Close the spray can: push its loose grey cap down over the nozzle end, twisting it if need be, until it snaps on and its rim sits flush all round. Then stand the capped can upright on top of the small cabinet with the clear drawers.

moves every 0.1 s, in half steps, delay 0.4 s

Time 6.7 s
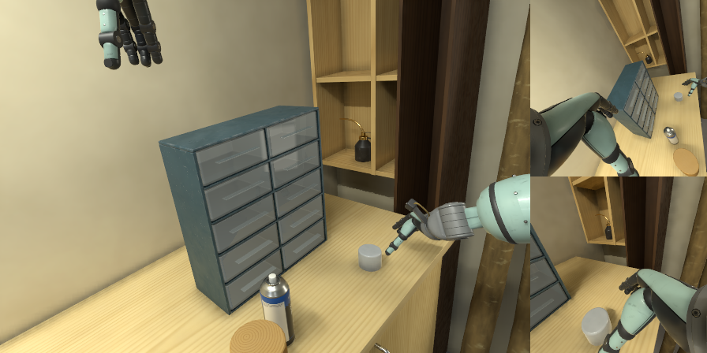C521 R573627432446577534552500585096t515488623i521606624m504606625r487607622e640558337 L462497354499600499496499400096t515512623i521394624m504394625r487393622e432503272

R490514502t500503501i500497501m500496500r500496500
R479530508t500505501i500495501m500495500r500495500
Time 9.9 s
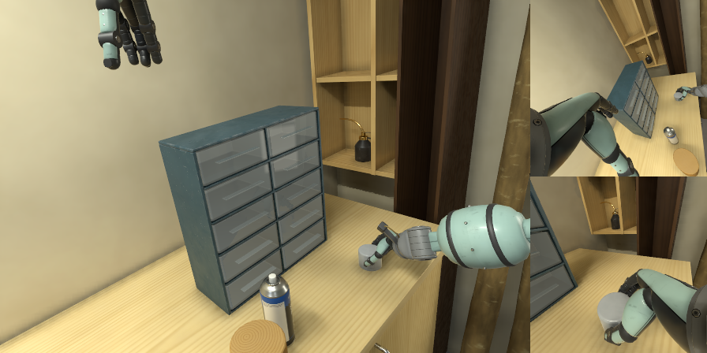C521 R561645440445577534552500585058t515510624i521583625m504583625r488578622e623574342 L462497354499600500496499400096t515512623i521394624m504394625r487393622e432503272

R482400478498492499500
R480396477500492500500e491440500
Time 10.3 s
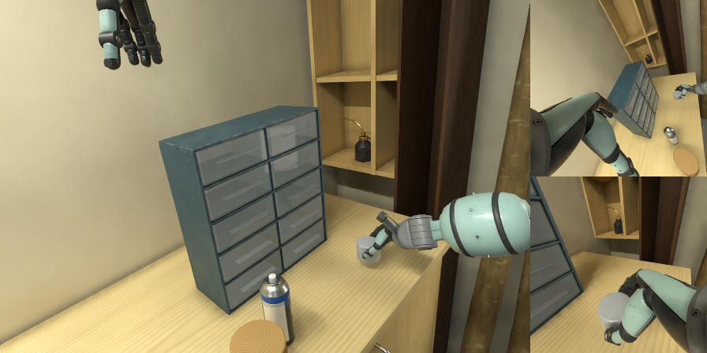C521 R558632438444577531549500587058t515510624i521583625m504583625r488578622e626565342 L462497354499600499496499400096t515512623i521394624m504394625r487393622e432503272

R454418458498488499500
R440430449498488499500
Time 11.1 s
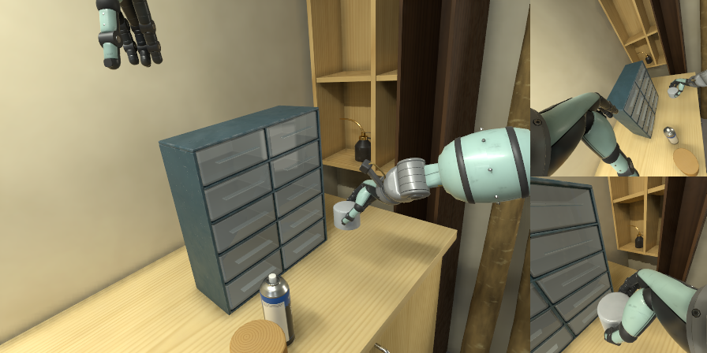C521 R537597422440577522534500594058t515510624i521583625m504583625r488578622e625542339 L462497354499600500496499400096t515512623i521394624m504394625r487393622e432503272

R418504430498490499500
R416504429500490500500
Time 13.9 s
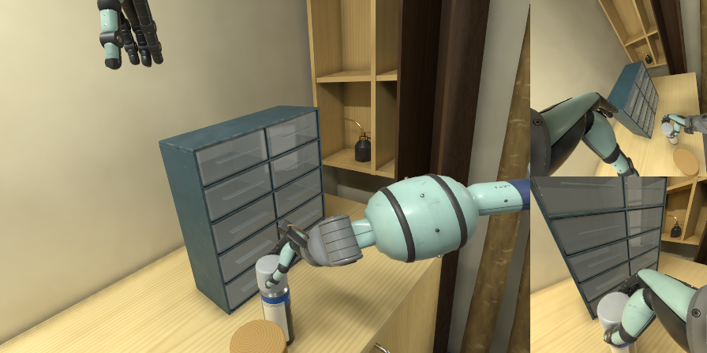C521 R492606387436576510516500599060t515509624i521583626m504583625r488578622e599555343 L462497354499600499496499400096t515512623i521394624m504394625r487393622e432503272

hold
R501498498
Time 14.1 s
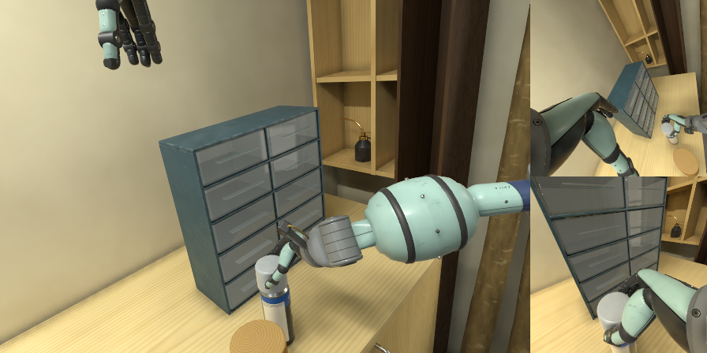C521 R492606386436576511516500599060t515508624i521583626m504583625r488578622e599555343 L462497354499600500496500400096t515512623i521394624m504394625r487393622e432503272

R502498496
R502498496
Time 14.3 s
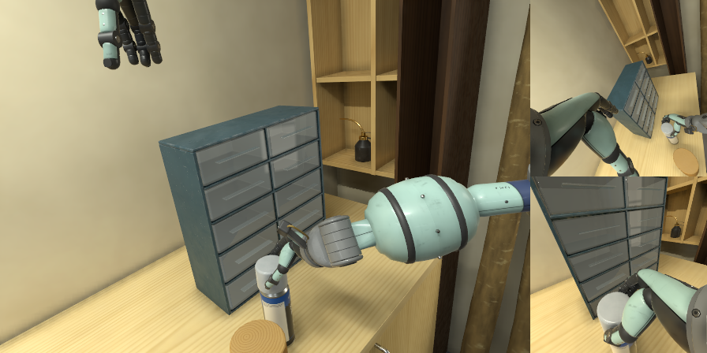C521 R492606386436576510516500599060t515508624i521583626m504583625r488578622e599555343 L462497354499600500496500400096t515512623i521394624m504394625r487393622e432503272

hold
hold
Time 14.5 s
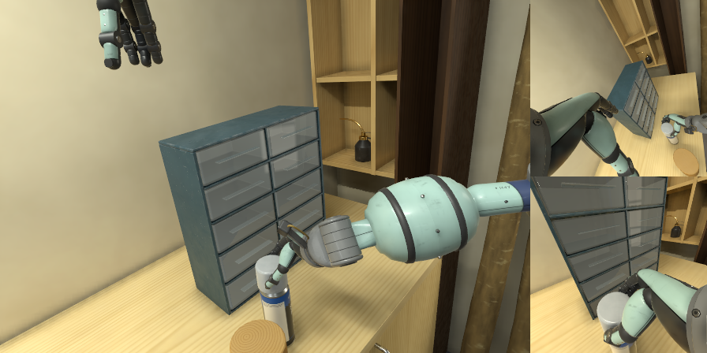C521 R492606387436576510516500599060t515508624i521583626m504583625r488578622e599555343 L462497354499600500496499400096t515512623i521394624m504394625r487393622e432503272

R500502496t502521498i500489499m500494499
R503504495t502530495i499483498m500492499e501524503
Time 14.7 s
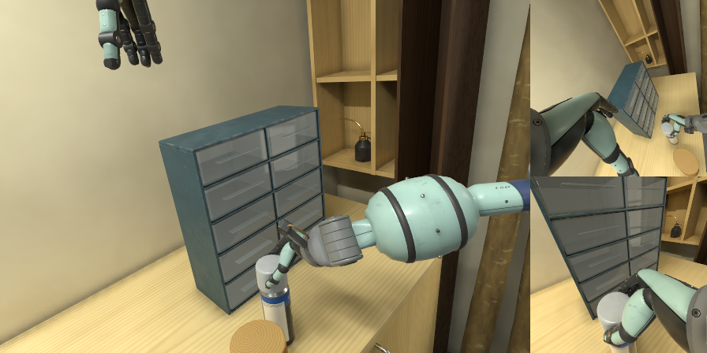C521 R492606387436576511516500599060t515508624i521583626m504583625r488578622e599555343 L462497354499600500496500400096t515512623i521394624m504394625r487393622e432503272

R503508495t502531495m500491499e498532504
R502510496t502531495i499482498m500490499r500499500e499526502
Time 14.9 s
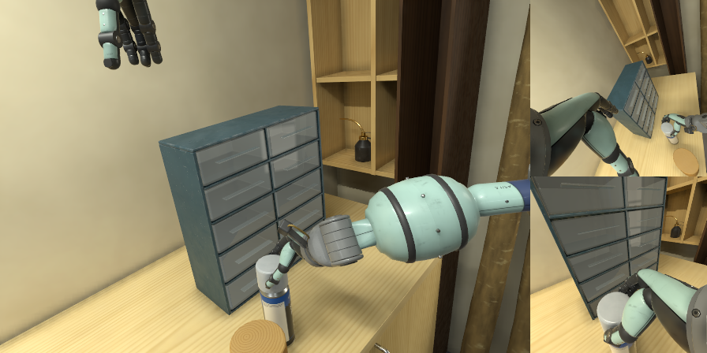C521 R492606387436576511516500599060t515508624i521583626m504583625r488578622e599555343 L462497354499600500496500400096t515512623i521394624m504394625r487393622e432503272

R500510496r500496499e495526502
R500510496e495528502
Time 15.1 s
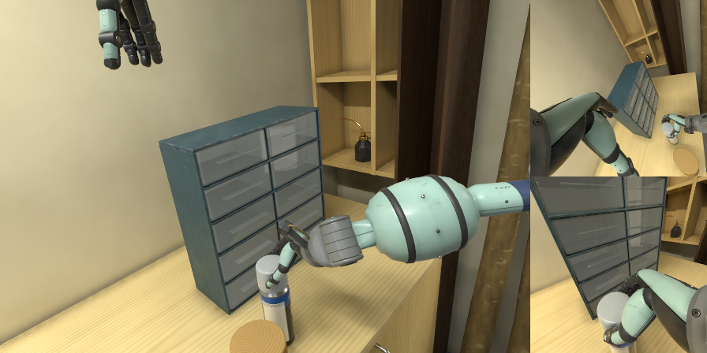C521 R492606387436576511516500599059t516509624i521583626m504583625r488578622e599557343 L462497354499600500496499400096t515512623i521394624m504394625r487393622e432503272

R500510496e497522501
R500514496e497528501
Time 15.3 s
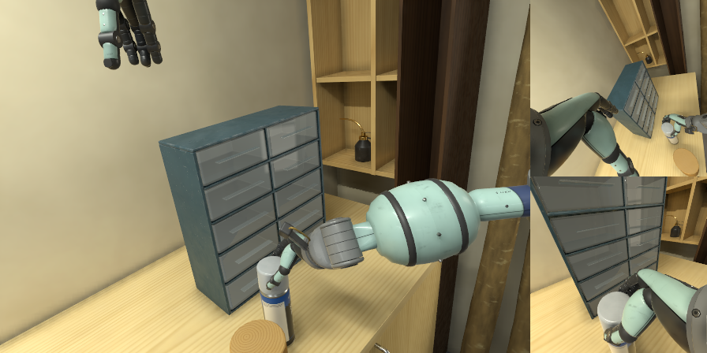C521 R493607387436576511517500599059t516510624i521584626m504583626r488578622e600558344 L462497354499600500496500400096t515512623i521394624m504394625r487393622e432503272

R500518496e497530501
R500520496t499531494i499481497e496526500
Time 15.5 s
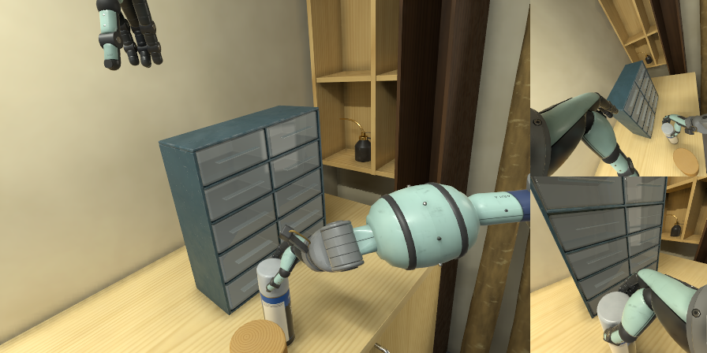C521 R493608386436576511516500599059t516509624i521583626m504583626r488577621e600560344 L462497354499600500496500400096t515512623i521394624m504394625r487393622e432503272

R499524497e496524500
R499528497e498528499
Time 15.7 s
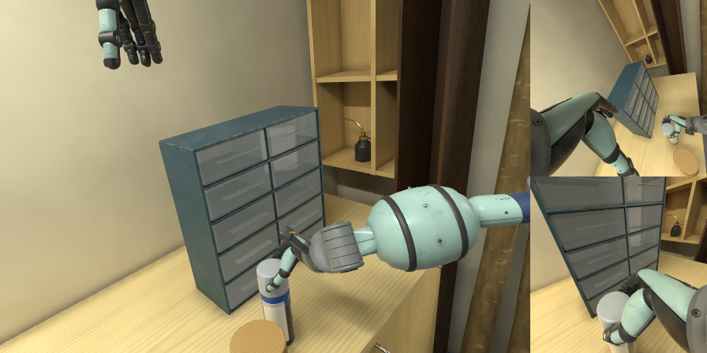C521 R493608386436576511516500599059t517510625i521583626m504583626r488576621e600562344 L462497354499600500496500400096t515512623i521394624m504394625r487393622e432503272

R500500500500500500500e502510501 L497502501
R500498500498500499500e498498499
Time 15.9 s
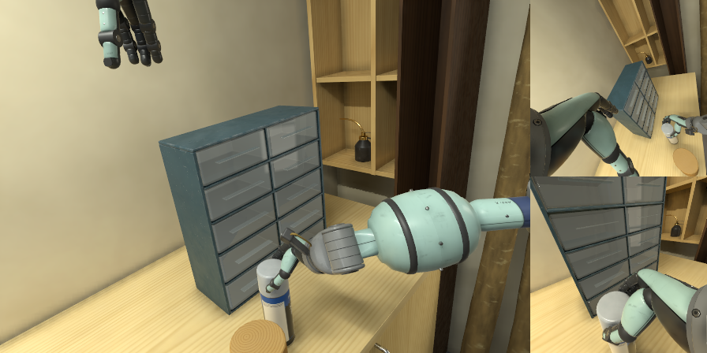C521 R493609386436576511516499599059t518509625i522583625m504583625r488576621e600563344 L462496354499600500496500400096t515512623i521394624m504394625r487393622e432503272

R498502499e491504500
Rt500531494i499482498m501491498r500497500
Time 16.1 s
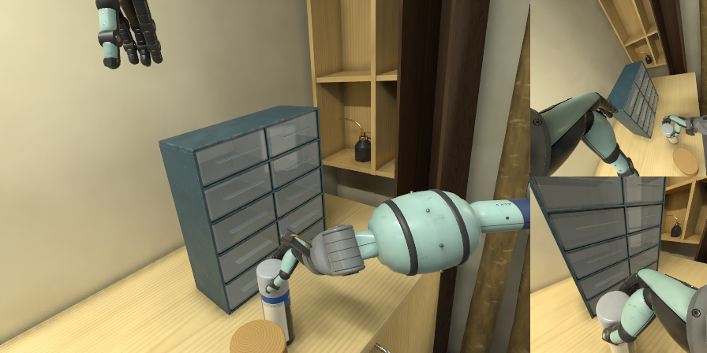C521 R493609386436576512516499599059t519510624i522583625m504583625r488576621e600564344 L462497353499600500496500400096t515512623i521394624m504394625r487393622e432503272

hold
hold
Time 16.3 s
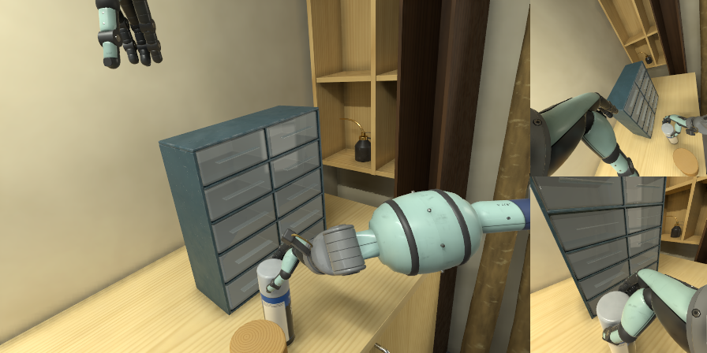C521 R493609387436576511516499599059t518509624i521583625m504583626r487576621e600563344 L462497354499600500496500400096t515512623i521394624m504394625r487393622e432503272

R499500497499500497500 L501500498501500498500
R499492497t500529495i499483498r501498500 L504508506502498492500
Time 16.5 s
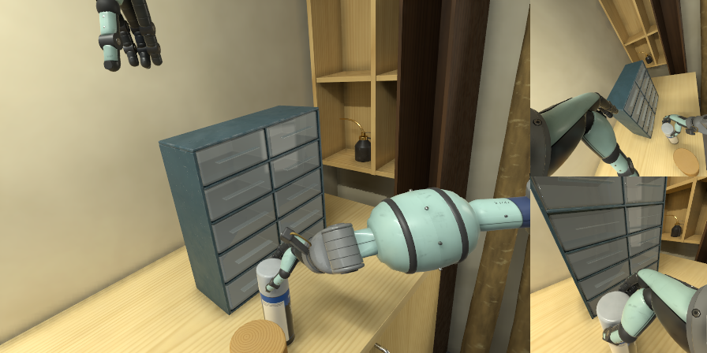C521 R493609387436576511516499599059t518509624i521583625m504583626r487576621e600563344 L462497354499600499496499400096t515512623i521394624m504394625r487393622e432503272

R501478498t500527496i499484499 L507518512502496481500
R500460496t501526496m500492499 L512526517504492473500
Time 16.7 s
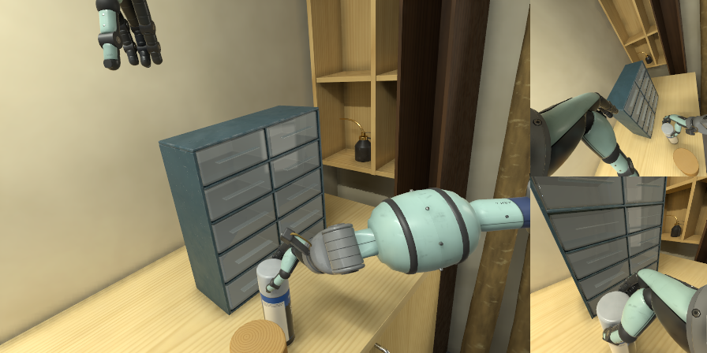C521 R493609386436576511516499599059t518510624i521583625m504583625r487576621e600563344 L462497354499600500496500400096t515512623i521394624m504394625r487393622e432503272

R500442496i499485499 L514528518505490467500
R503424495t502525497 L514528518506492465500
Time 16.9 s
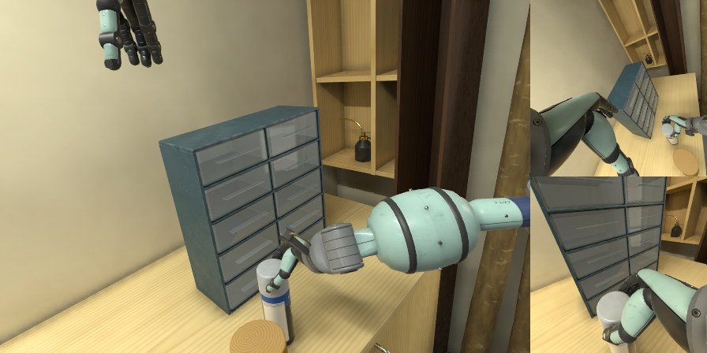C521 R493608386437577511516499599059t517510624i521583625m504583625r487576621e600562344 L462497355502600500497500400096t515512623i521394624m504394625r487393622e432504272

R508406497 L516530519506492465500
R512398497 L516530521506490465500
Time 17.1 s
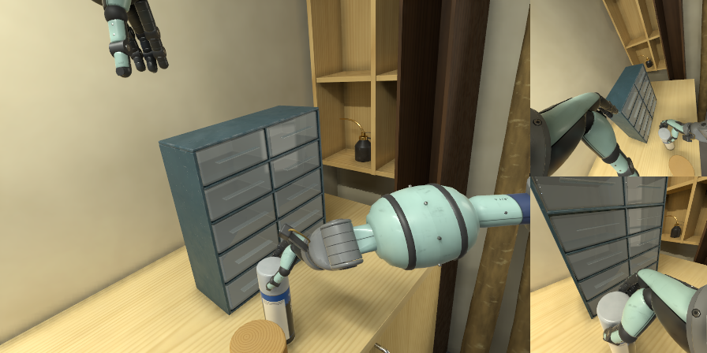C521 R493605387437577511516500599059t517510624i521584625m504583625r487577622e600560344 L464501358512599502500502400096t515512623i521394624m504394625r487393622e429507272

R516394499t502524497i500486499 L516530521506490465500
R518394500498498499500r500498500 L515532520506492465500
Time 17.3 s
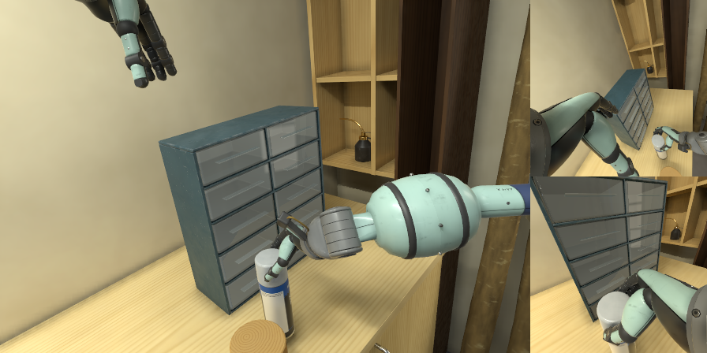C521 R493597387437577511516500599059t517510624i521584626m503583626r487577622e600556343 L466504360525597504503503400096t515512623i521394624m504394625r487393622e425511273

R518394500 L515532520506492465500
R516394499 L515530520506490465500
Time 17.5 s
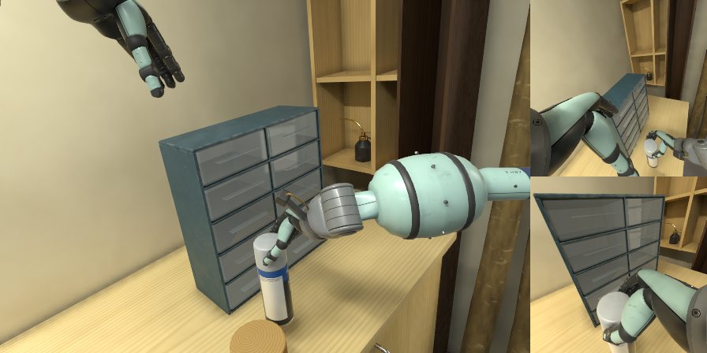C521 R494586387437577511516499599059t517509625i521584626m503583626r487577622e602549343 L468507363537593507508505400096t515512623i521394624m504394625r487393622e422515273

R516392499502498501500 L516530519507490463500
R518392500 L516532519507492463500
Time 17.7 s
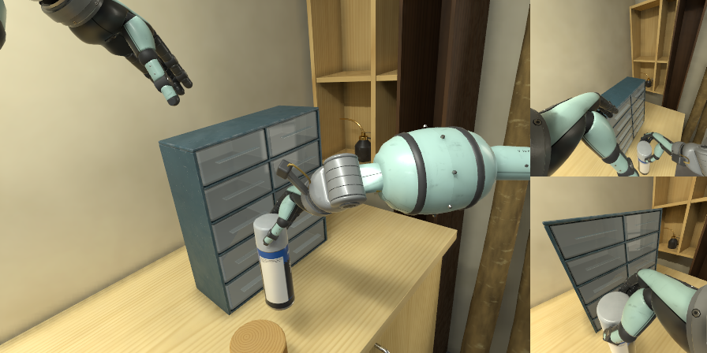C521 R496575387437577510516500599059t517509625i521584626m503583626r487577622e603543341 L471511366549587510512505401096t515512623i521394624m504394625r487393622e419520273

R518394500 L516532519506492465500
R518394500 L517532519506490465500
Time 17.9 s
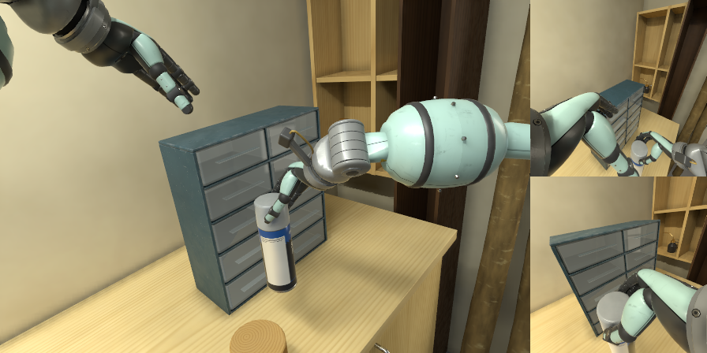C521 R498564387437577510515500599059t517509625i521584626m503583626r487577622e604538340 L473514369559579514516505401096t515512623i521394624m504394625r487393622e416525274

R516394499500498500500 L516534521506490465500
R517398497 L517534519506492465500
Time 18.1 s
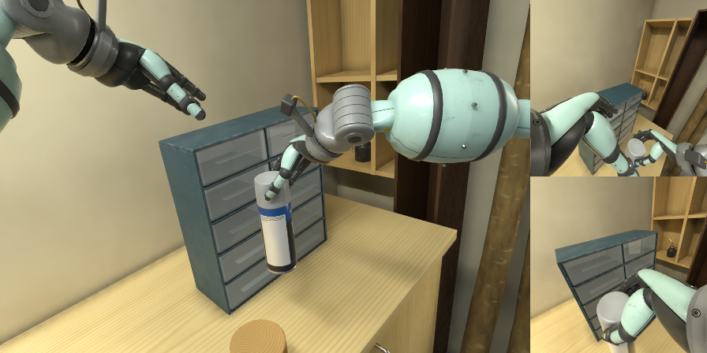C521 R499552388437577510515500599059t517509625i521584626m503583626r487577622e605532338 L475517372569570518520505402096t515512623i521394624m504394625r487393622e413531274

R517402497t503524497 L516532517505492467500
R512420497 L514526513504492473500
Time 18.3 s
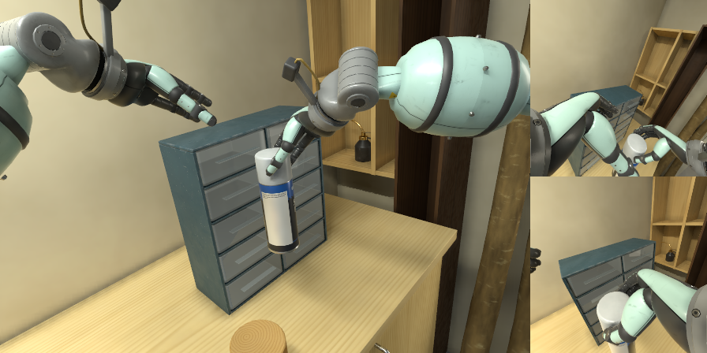C521 R501541388437577510514500599059t517509625i521584626m503583626r487577622e605527335 L477521375577560522524504403096t515512623i521394624m504394625r487393622e411536274

R511442496 L510520507502494481500
R506468496 L506510501503498490500
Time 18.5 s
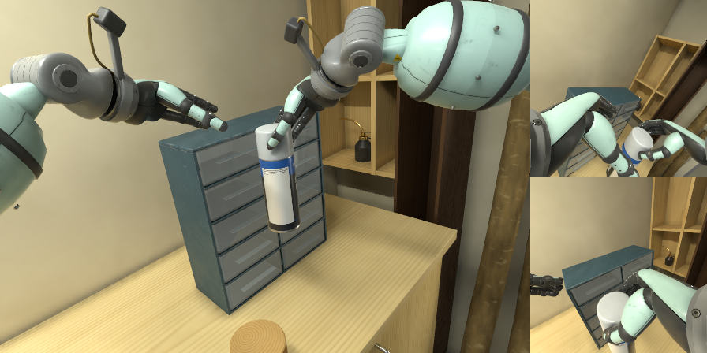C521 R503530389437577509514500599059t517509625i521584626m503583626r487577622e604523333 L479524378584548525528502404096t515512623i521394624m504394625r487393622e409541274

R503488495
hold
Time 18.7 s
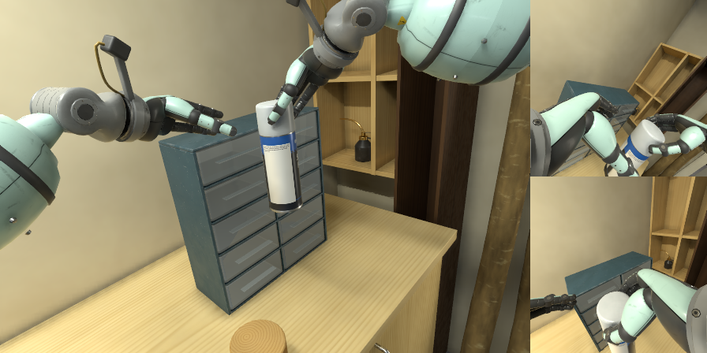C521 R504521389437577509513500599059t518509625i521584626m503583626r487576622e602519331 L481527381588539529531500405096t515512623i521394624m504394625r487393622e409545274

hold
hold
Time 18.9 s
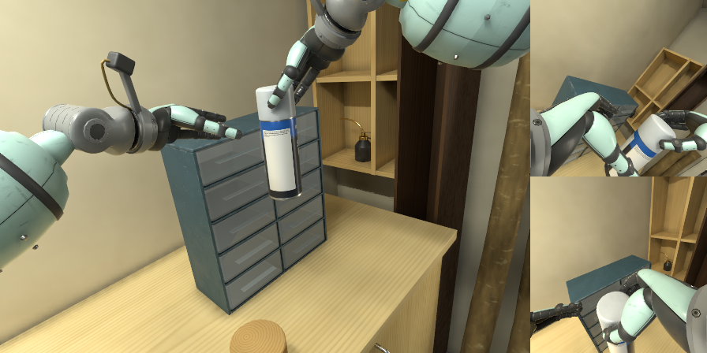C521 R505517389437577509514500599059t518509625i521584626m503583626r487576622e601517330 L482528381589535530532500405096t515512623i521394624m504394625r487393622e408546275

hold
L501498489
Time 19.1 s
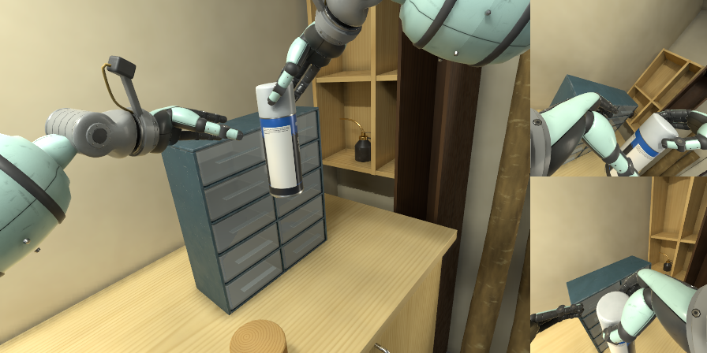C521 R505517389437577509514500599059t519509625i521584626m503583626r487576622e601517330 L482528382589534530532500405096t515512623i521394624m504394625r487393622e408546275

R502496492 L502496487
hold
